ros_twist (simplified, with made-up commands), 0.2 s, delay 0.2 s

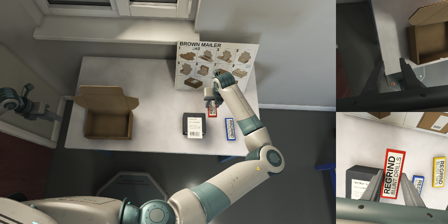R 590 -482 935, 1 -1 -100, 4 -100 1, 45. L 470 305 961, 0 -24 -97, 0 -97 24, 40. Base. Camera 177 -262 1969, 33 1 -94, 4 -100 0

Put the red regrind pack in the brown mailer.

right_twist: {linear: {x: -0.086, y: 0.214, z: 0.022}, angular: {x: 0.00, y: 0.00, z: 0.61}}
right_gripper: {position: 0.041}
left_twist: {linear: {x: 0.000, y: 0.000, z: 0.000}, angular: {x: 0.00, y: 0.00, z: 0.00}}
left_gripper: {position: 0.040}
cmd_vel: {linear: {x: 0.000, y: 0.000}, angular: {z: 0.00}}
